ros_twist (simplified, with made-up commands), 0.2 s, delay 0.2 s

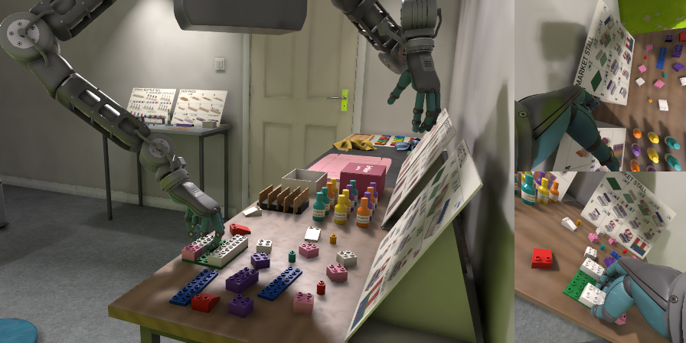R 251 -165 25, 1 2 -100, 71 71 2, 25, tips 14 25 124, 24 65 125, 6 65 125, -10 43 56. L 302 305 308, -46 0 -89, -89 0 46, 96, tips 15 12 123, 21 -106 124, 4 -106 125, -13 -107 122. Base. Camera 1121 -364 390, -91 34 -22, 34 94 2

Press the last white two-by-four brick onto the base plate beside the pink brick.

right_twist: {linear: {x: -0.002, y: -0.001, z: 0.028}, angular: {x: 0.00, y: 0.00, z: 0.00}}
right_gripper: {position: 0.033}
right_thumb: {thumb_x: -0.003, thumb_y: -0.045, thumb_z: 0.006}
right_index: {index_x: 0.001, index_y: 0.030, index_z: 0.003}
right_middle: {middle_x: 0.001, middle_y: 0.030, middle_z: 0.003}
right_ring: {ring_x: 0.000, ring_y: 0.000, ring_z: 0.000}
left_twist: {linear: {x: 0.000, y: 0.000, z: 0.000}, angular: {x: 0.00, y: 0.00, z: 0.00}}
left_gripper: {position: 0.096}
left_thumb: {thumb_x: 0.000, thumb_y: 0.000, thumb_z: 0.000}
left_index: {index_x: 0.000, index_y: 0.000, index_z: 0.000}
left_middle: {middle_x: 0.000, middle_y: 0.000, middle_z: 0.000}
left_ring: {ring_x: 0.000, ring_y: 0.000, ring_z: 0.000}
cmd_vel: {linear: {x: 0.000, y: 0.000}, angular: {z: 0.00}}
